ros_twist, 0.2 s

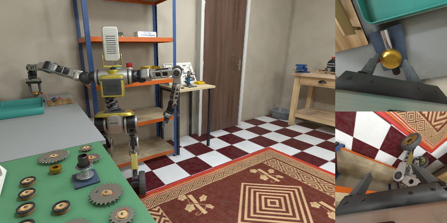R 62 -414 602, 14 32 -94, -91 40 0, 110. L 291 722 910, 0 0 -100, 6 100 0, 65. Base. Camera -1733 -201 1244, 95 -13 -28, -14 -99 -2

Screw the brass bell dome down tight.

right_twist: {linear: {x: 0.000, y: 0.000, z: 0.000}, angular: {x: 0.00, y: 0.00, z: 0.00}}
right_gripper: {position: 0.110}
left_twist: {linear: {x: 0.000, y: 0.000, z: 0.000}, angular: {x: 0.00, y: 0.00, z: -0.02}}
left_gripper: {position: 0.025}
cmd_vel: {linear: {x: 0.000, y: 0.000}, angular: {z: 0.00}}
